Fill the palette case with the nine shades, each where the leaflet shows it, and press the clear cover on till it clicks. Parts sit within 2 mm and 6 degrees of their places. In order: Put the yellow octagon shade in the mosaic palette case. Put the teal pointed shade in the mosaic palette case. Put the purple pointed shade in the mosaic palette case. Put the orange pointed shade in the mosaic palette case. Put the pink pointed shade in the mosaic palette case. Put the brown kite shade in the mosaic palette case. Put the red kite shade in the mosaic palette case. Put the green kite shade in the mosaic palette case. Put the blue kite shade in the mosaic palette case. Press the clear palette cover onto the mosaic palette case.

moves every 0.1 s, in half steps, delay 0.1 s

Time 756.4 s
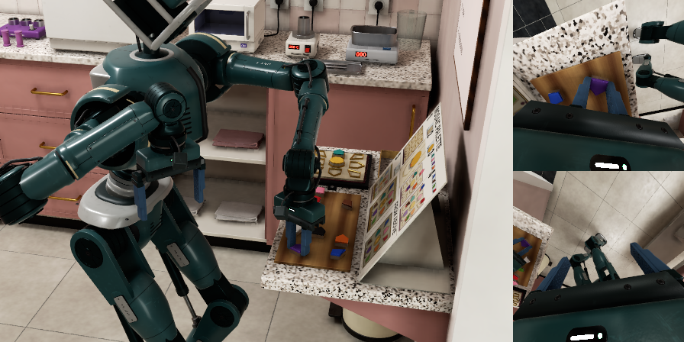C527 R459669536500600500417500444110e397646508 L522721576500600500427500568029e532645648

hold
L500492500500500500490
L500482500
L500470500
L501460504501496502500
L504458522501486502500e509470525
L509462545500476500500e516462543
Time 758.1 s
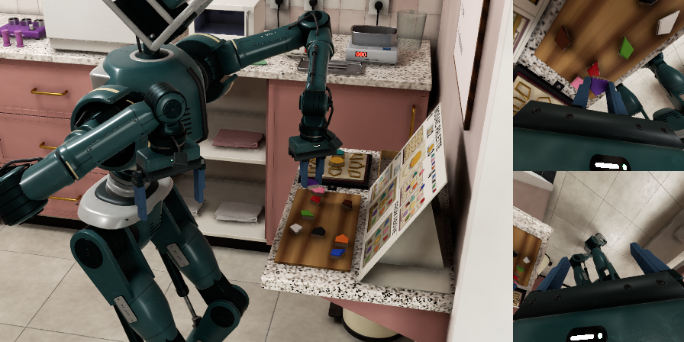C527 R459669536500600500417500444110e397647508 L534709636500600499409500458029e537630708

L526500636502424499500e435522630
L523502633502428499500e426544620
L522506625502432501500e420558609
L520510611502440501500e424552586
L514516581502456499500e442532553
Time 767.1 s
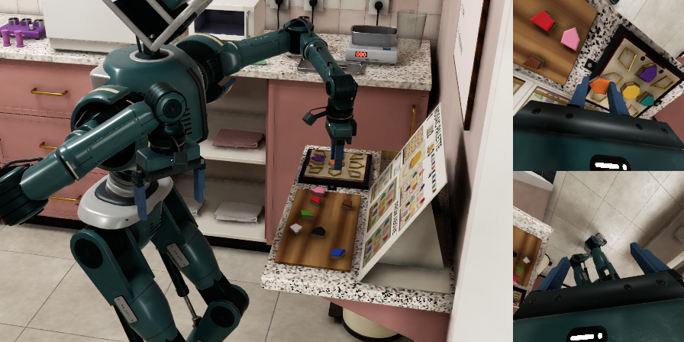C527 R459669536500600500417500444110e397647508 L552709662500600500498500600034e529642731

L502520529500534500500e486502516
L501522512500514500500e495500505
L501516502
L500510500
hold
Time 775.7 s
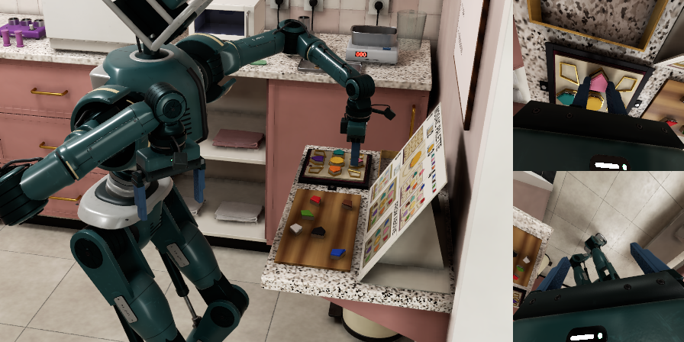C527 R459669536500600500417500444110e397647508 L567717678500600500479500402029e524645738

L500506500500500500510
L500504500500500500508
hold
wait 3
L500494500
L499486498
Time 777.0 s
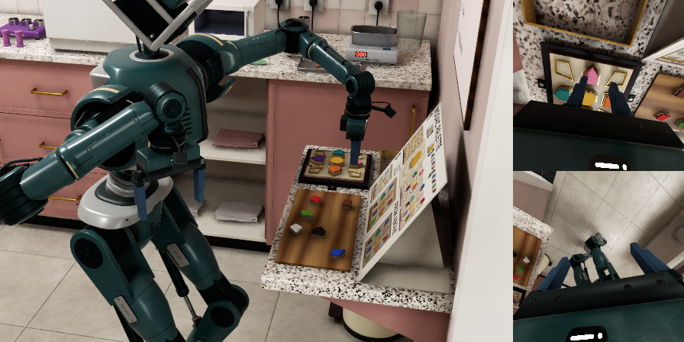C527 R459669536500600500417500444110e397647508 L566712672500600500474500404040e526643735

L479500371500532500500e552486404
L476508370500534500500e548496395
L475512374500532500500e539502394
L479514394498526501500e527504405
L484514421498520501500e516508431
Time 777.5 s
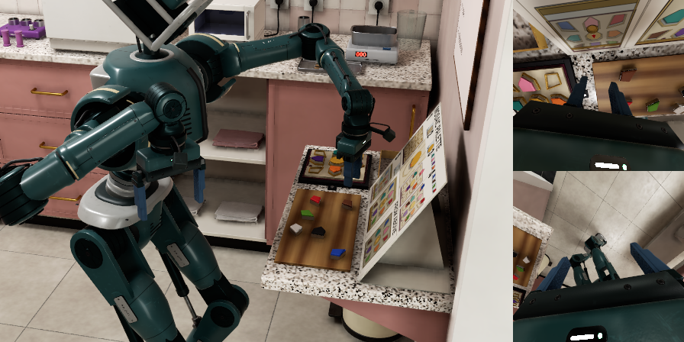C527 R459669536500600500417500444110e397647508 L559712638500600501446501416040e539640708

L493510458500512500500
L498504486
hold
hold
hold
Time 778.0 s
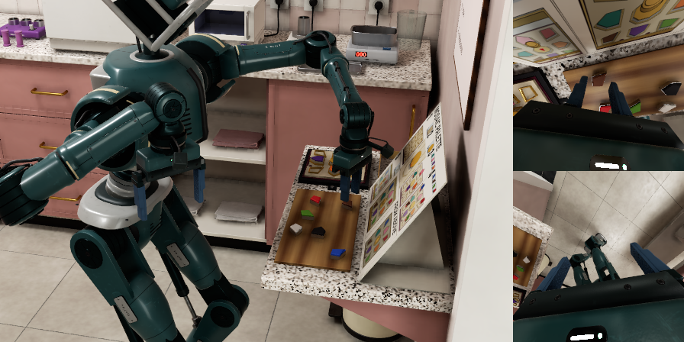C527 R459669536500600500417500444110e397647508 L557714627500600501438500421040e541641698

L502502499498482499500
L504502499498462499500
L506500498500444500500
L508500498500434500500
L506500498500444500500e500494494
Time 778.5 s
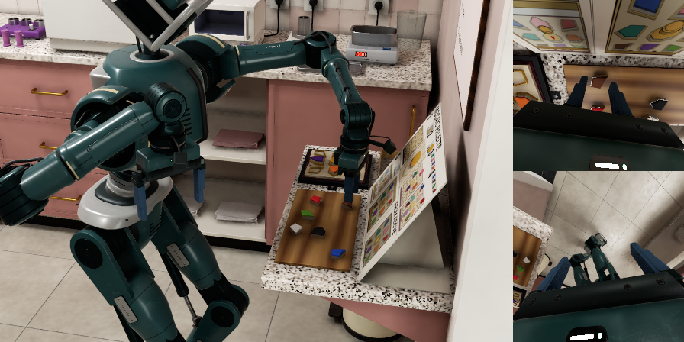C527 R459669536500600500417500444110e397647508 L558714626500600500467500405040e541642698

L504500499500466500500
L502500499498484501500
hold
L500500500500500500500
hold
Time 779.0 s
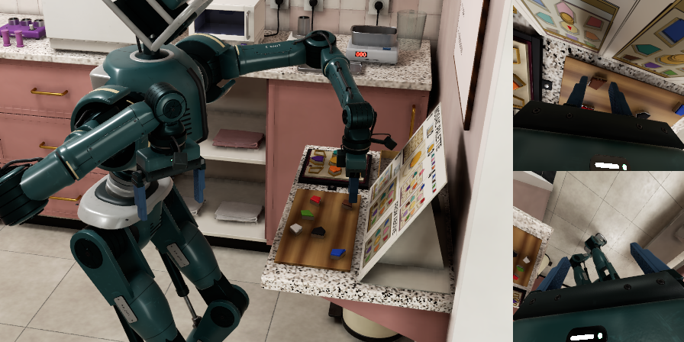C527 R459669536500600500417500444110e397647508 L559715626500600499490499401040e541641698

hold
L498500501500518500500
L496498501502538499500
L494498502502558499500
L494500502502570499500e499498504
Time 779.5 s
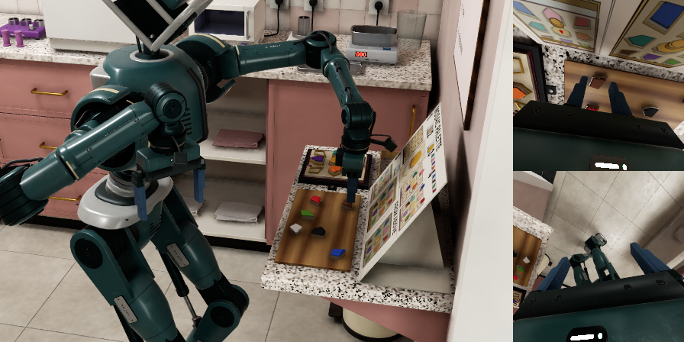C527 R459669536500600500417500444110e397647508 L558714626500600500470500405040e542641698

L495500504500556500500
L496500501500534500500
L498500501500516500500
hold
hold
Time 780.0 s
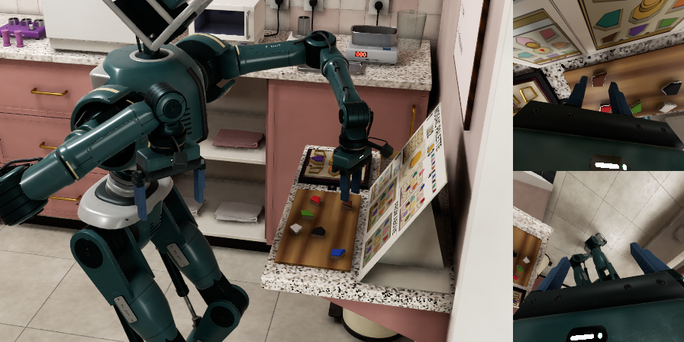C527 R459669536500600500417500444110e397647508 L557714627501600500437500422040e541642698

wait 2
L500506500
L500514500501500502500
L498522501
L498524501
L500522500
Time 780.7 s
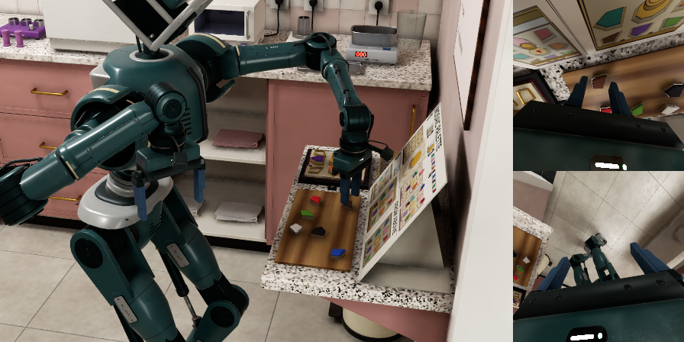C527 R459669536500600500417500444110e397647508 L557717627500600500438500422040e542643698

L500516500500500500478
hold
L500502500
hold
hold
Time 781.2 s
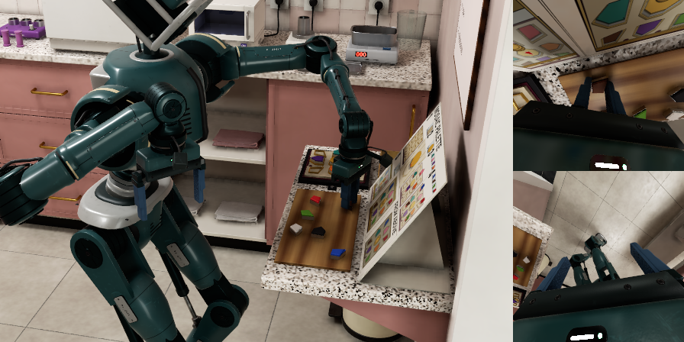C527 R459669536500600500417500444110e397647508 L557720627500600500438500422025e542645698

hold
L499492498
L500484500499500498490
L500472500
L499462504e496476509
L498460521500498500500
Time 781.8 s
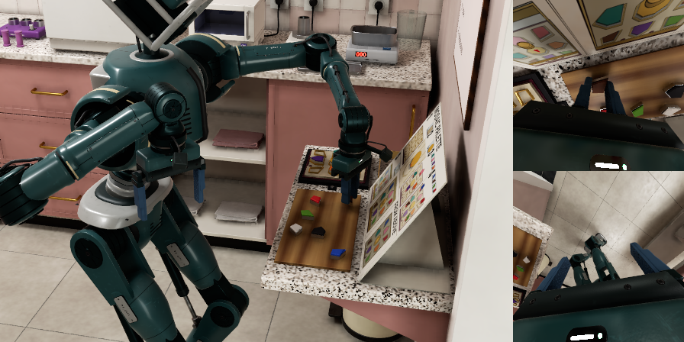C527 R459669536500600500417500444110e397647508 L557716627500600500438500422025e542643698

L494466545500496500500
L487478578501494502500
L482492605501492502500
L480500622500492500500e453500615
L478500631500490500500
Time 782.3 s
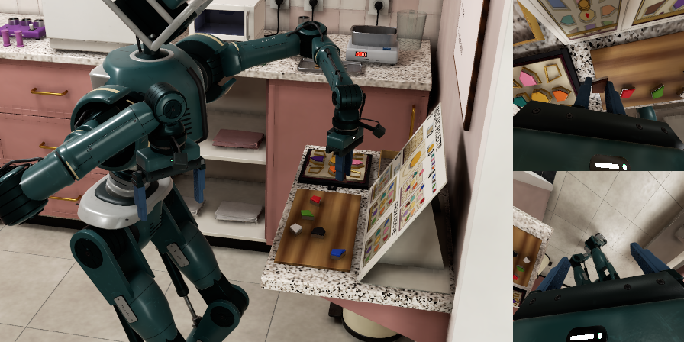C527 R459669536500600500417500444110e397647508 L554710647500600500442500419025e537640715

L477500635501490502500
L479502633501490502500
L478502631502490501500
L481502624502490501500
L483510602502492501500
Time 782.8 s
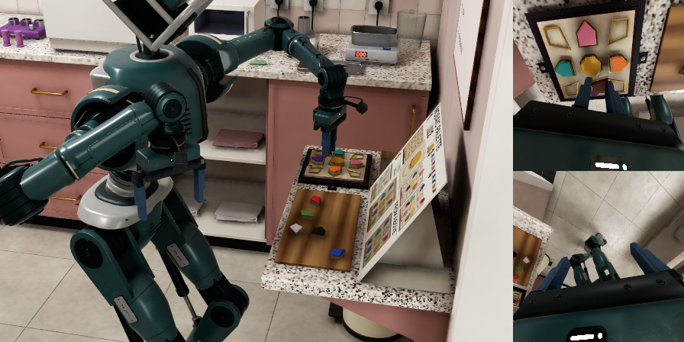C527 R459669536500600500417500444110e397647508 L548709683500600499450500414025e515645747

L488518576502494499500
L493522543
L499522517
L501516504
L501508502
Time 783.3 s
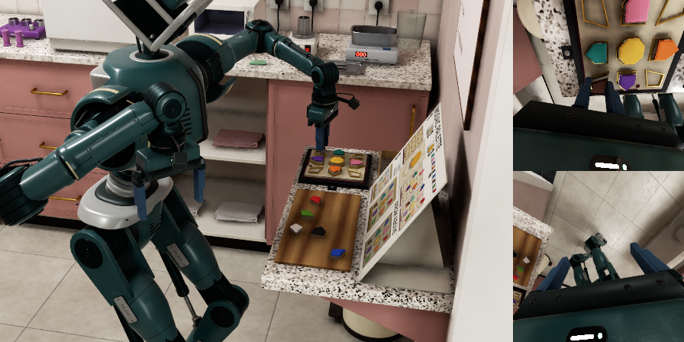C527 R459669536500600500417500444110e397647508 L546714697500600500453500412025e500650757

L500504500
hold
hold
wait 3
L498500501500498500500
L498502501
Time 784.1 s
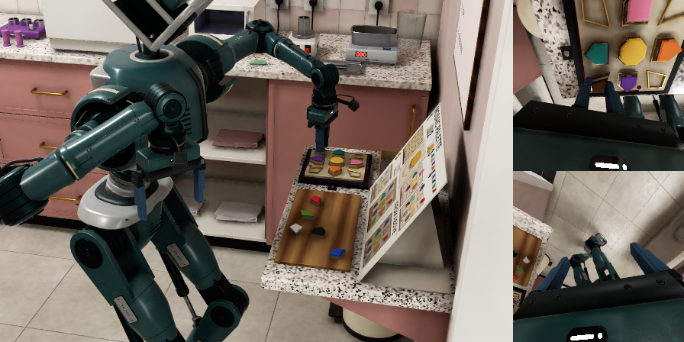C527 R459669536500600500417500444110e397647508 L546715697500600500453500412025e500650757

L498506501
L500510500
L500510500
L500506500500500500510
L500502500500500500508
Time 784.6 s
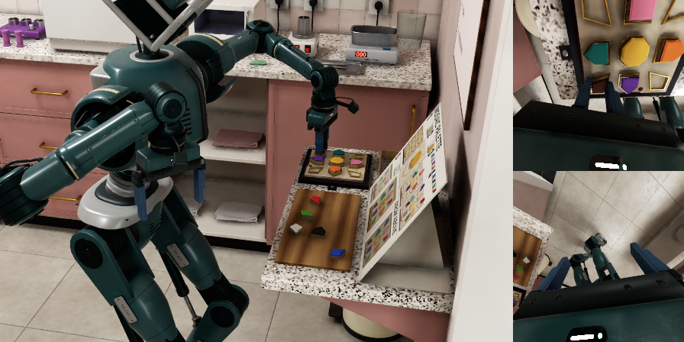C527 R459669536500600500417500444110e397647508 L546717697500600500454500411026e500650756

hold
hold
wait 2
L500494500
L499488498
L498480494
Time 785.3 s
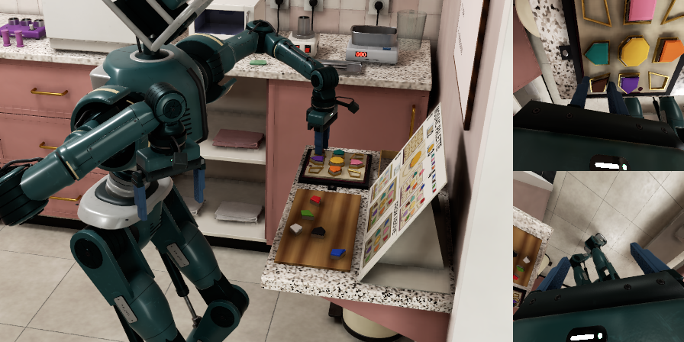C527 R459669536500600500417500444110e397647508 L546716697500600500454500411033e500650756

L498474484499502502506
L496474455501506502500
L494478425500510500500e556478464
L489488395500516500500e580468444
L486496377500520500500e593464424
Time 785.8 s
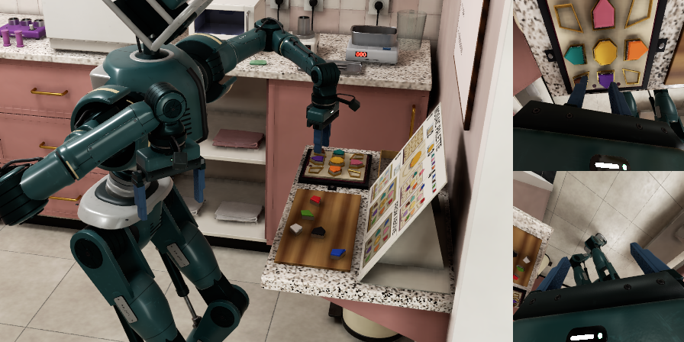C527 R459669536500600500417500444110e397647508 L544710684500600500449500414039e507648752

L486500367500520500500e597468402
L488502366499520498500e588474392
L485506365498520499500e577480383
L484512369498520501500e565490376
L488514389498518501500e547500391
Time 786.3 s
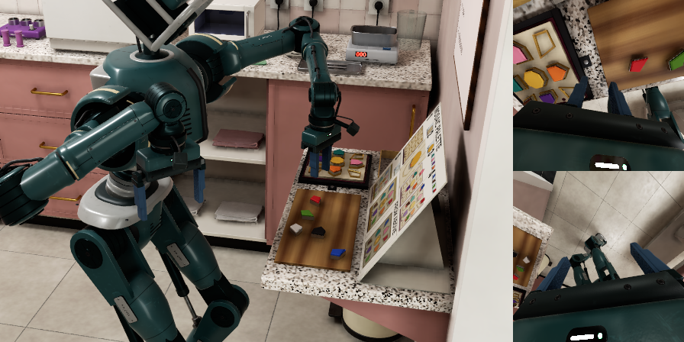C527 R459669536500600500417500444110e397647508 L540711648500600500433500426039e532639725

L492514411498514501500e530504415
L495512445498508501500
L499506475
L502502493
hold
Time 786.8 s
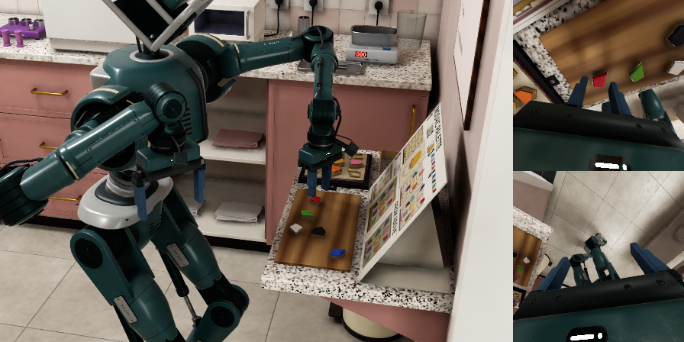C527 R459669536500600500417500444110e397647508 L538714631499600500427500432039e540640704

L500500500
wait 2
L500506500501502498500
L498514501
L497522503
L499526502
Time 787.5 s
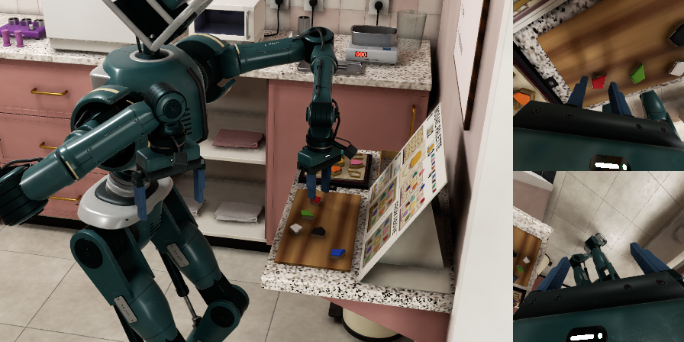C527 R459669536500600500417500444110e397647508 L537716631501600500426501433039e540641704

L499522502
L500514500500500500479
L500508500
hold
hold
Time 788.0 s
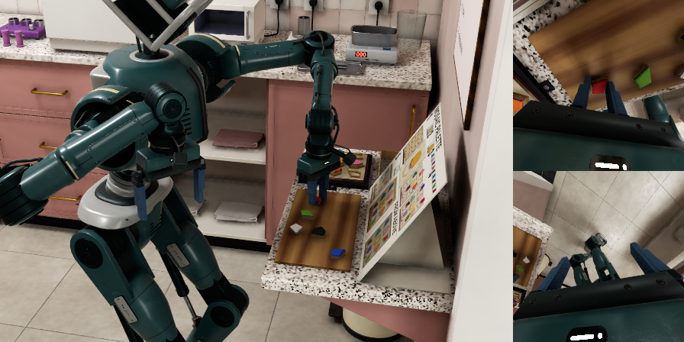C527 R459669536500600500417500444110e397647508 L537720631501600500426501433026e541643703

hold
hold
hold
L500500500500500500490
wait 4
L500492500
L500482500
L500470500
L501460502501504502500
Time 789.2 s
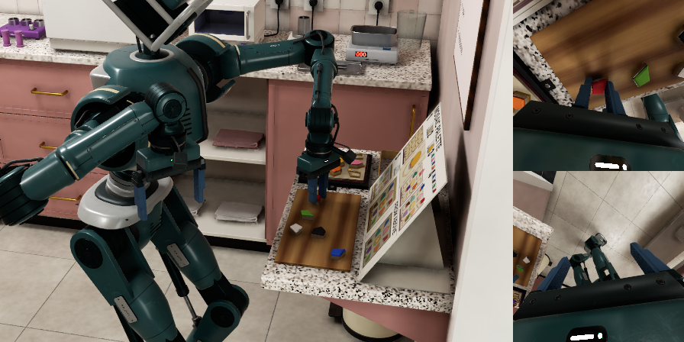C527 R459669536500600500417500444110e397647508 L537719631501600500426500433025e541642704

L506458507501516502500
L512464513500534500500e493480519
L520478526500560500500e491490527
L527492536501582502500e489500536
L532498541501594502500e488506539
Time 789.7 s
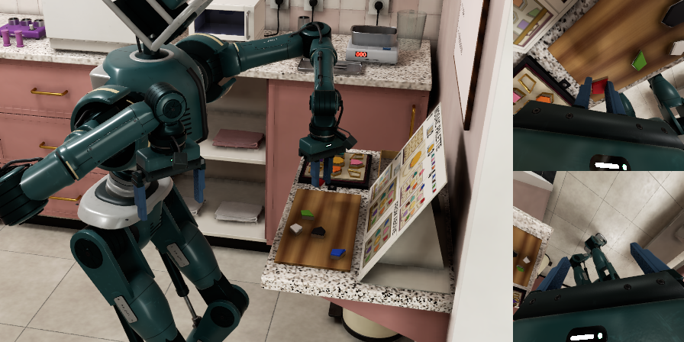C527 R459669536500600500417500444110e397647508 L540709635500600500410500456025e539638709

L535500544502602499500e487506537
L535500544501604498500e486508539
L533500545500604500500e485510537
L533500545501604502500e485508535
L535500544502606499500e484504533
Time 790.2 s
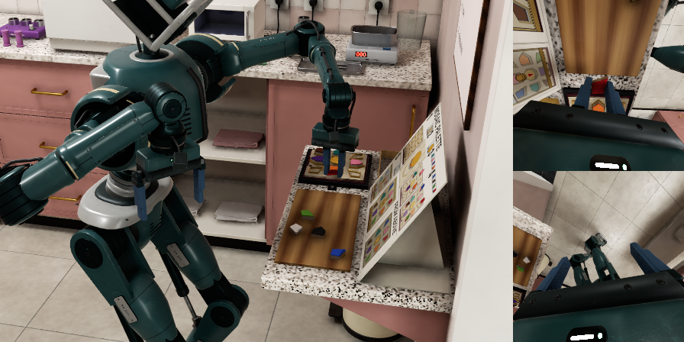C527 R459669536500600500417500444110e397647508 L549709647500600500412500547025e535640720

L535500542502606499500e485502529
L533500543500606500500
L533500545500604500500
L533502545502600499500
L529506536502586499500
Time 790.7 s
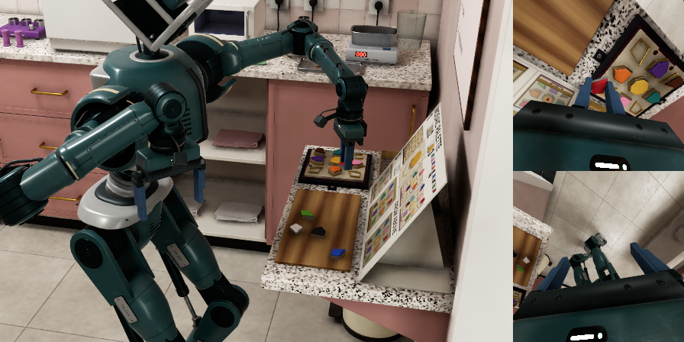C527 R459669536500600500417500444110e397647508 L559709659500600500492500600025e531642728

L522514527500570500500e493504512
L516520519500544500500e496504507
L507522509500522500500e499504502
L503518503
L502510499500502500500
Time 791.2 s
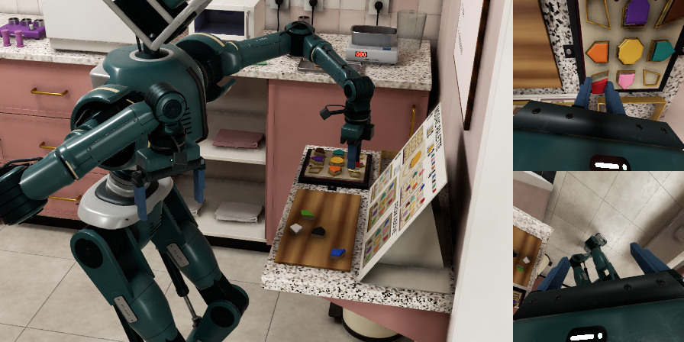C527 R459669536500600500417500444110e397647508 L564713665500600500546500589025e529644731

hold
hold
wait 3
L500502500
L499506498500502500500
L499510498
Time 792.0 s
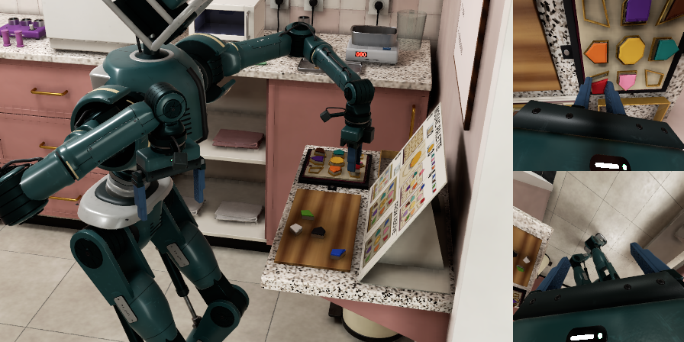C527 R459669536500600500417500444110e397647508 L564714665500600500546500589025e529645731

L500510500
L500510500
L500508500
L500506500500500500510
L500504500500500500508
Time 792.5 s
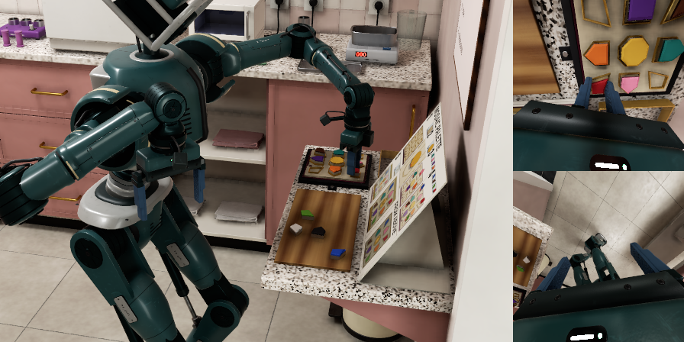C527 R459669536500600500417500444110e397647508 L564717665500600500547500588025e530646730

hold
hold
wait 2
L500494500
L499486498
L496478495
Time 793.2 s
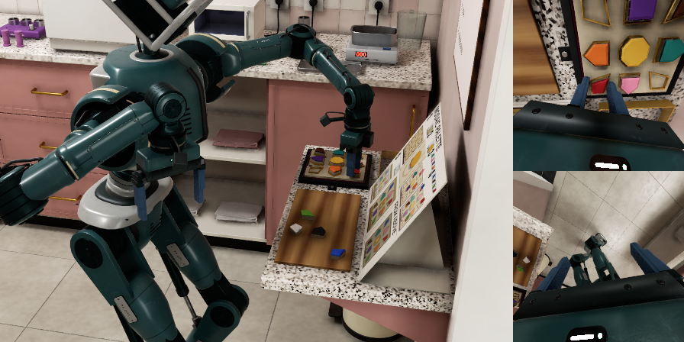C527 R459669536500600500417500444110e397647508 L564717665500600500547500588033e530646730

L490474486500498500506
L474474458500492500500
L455478429500488500500
L439488407500484500500e530484444
L429496393500480500500e536484421
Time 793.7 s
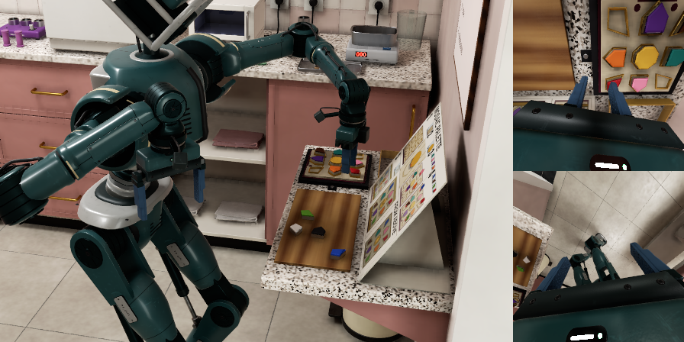C527 R459669536500600500417500444110e397647508 L558711656500600500543500590039e532643726

L427502387500480500500e536488407
L429508387499480498500
L431512393498480501500
L435514402498482501500
L453514428498488501500
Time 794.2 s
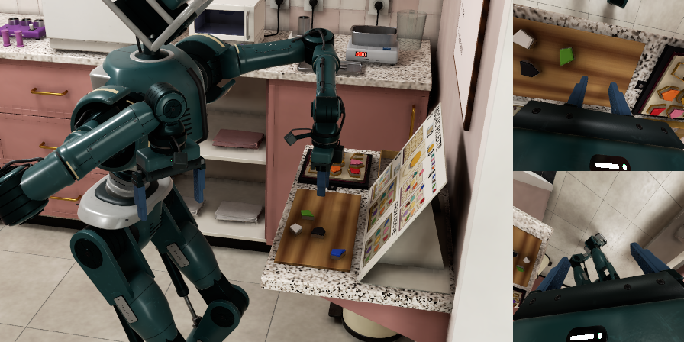C527 R459669536500600500417500444110e397647508 L538712626500600500525500597039e541641700

L469512455500492500500e503500451
L486506479
hold
L500500500498500501500
L500500500
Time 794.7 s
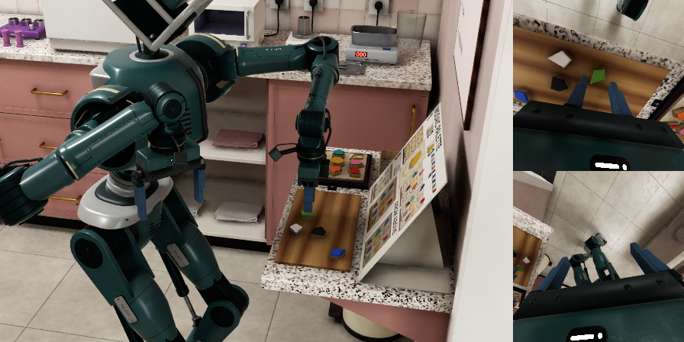C527 R459669536500600500417500444110e397647508 L531714615500600501518499598039e542642687

hold
hold
L500506500500504500500
L500514500500510500500
L500522500500512500500
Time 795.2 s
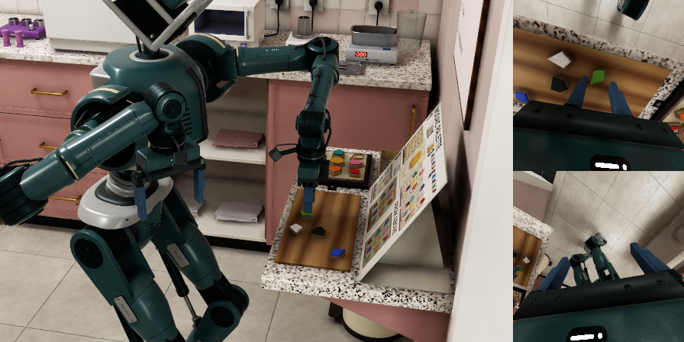C527 R459669536500600500417500444110e397647508 L531715615500600500520500598039e542642687

L500524500502510499500
L500522500502506499500
L499516498500502500479
L500508500
hold
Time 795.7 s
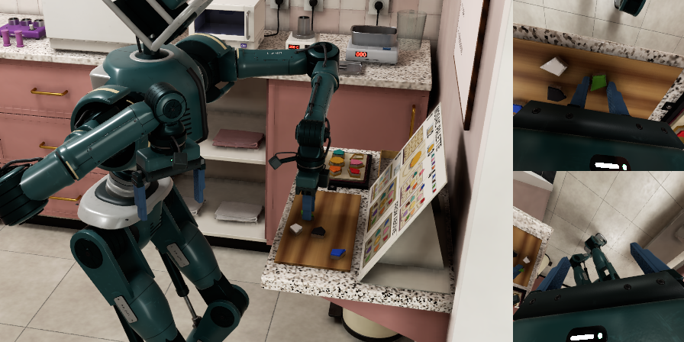C527 R459669536500600500417500444110e397647508 L530720614500600500526500596028e543646686

hold
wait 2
L500494500
L500484500500500500490
L500470500
L500460506500496500500
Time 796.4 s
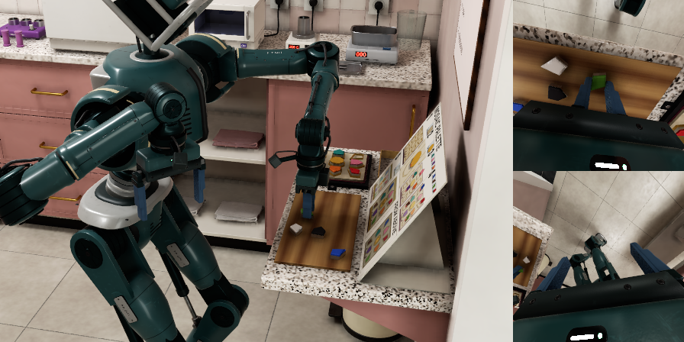C527 R459669536500600500417500444110e397647508 L530719615500600500526500597025e543645687

L504460528501480502500
L510466557501462502500e494476560
L513478592500440500500e487480595
L516492618500422500500e476492621
L520498630500412500500e462504633
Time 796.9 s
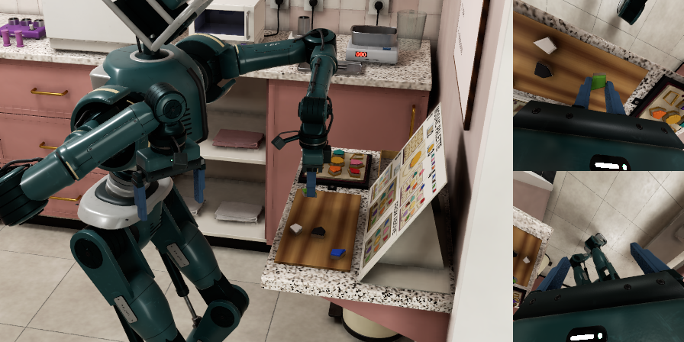C527 R459669536500600500417500444110e397647508 L532710627500600500498500600025e541639700

L521500633500410500500e446508635
L520504631501412502500e434510627
L518506624501416502500
L513514598502434499500
L509520568502454499500
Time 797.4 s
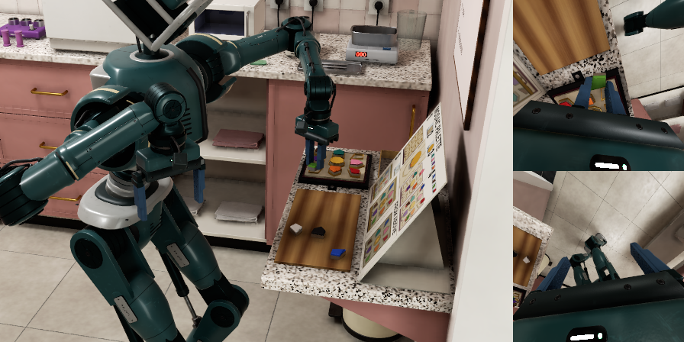C527 R459669536500600500417500444110e397647508 L538710662499600499424500565025e525642736

L506522536502476499500
L504520513502492499500
L503514503
hold
hold
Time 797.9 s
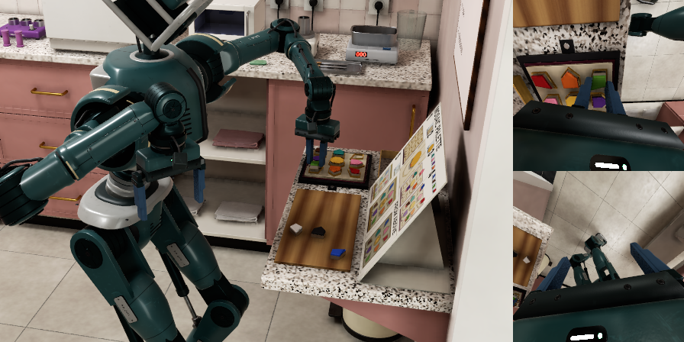C527 R459669536500600500417500444110e397647508 L539715672500600500412500547025e519646743

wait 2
L499502498
L498506501
L496508501
L498508501
L500508500
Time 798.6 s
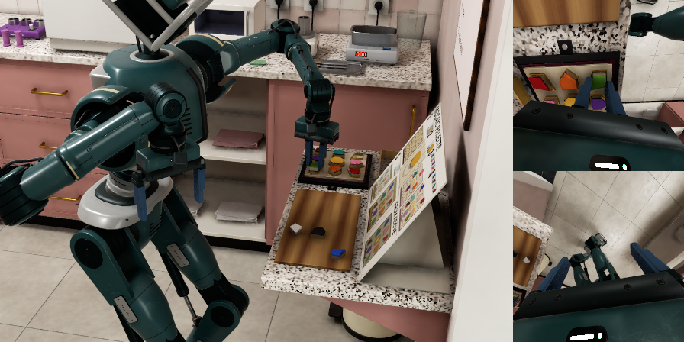C527 R459669536500600500417500444110e397647508 L539716672500600500412500547025e519646743

L500510500
L500508500500500500510
L500504500500500500508
hold
hold
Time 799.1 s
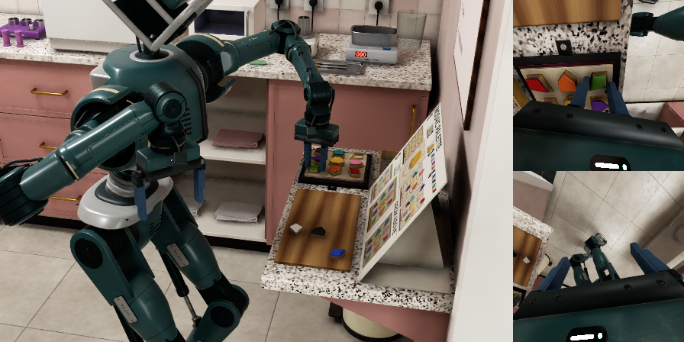C527 R459669536500600500417500444110e397647508 L539718672500600500412500547033e519646743

L500500500
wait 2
L500494500
L499486498
L500478494
L500474485501500502506
L503474460
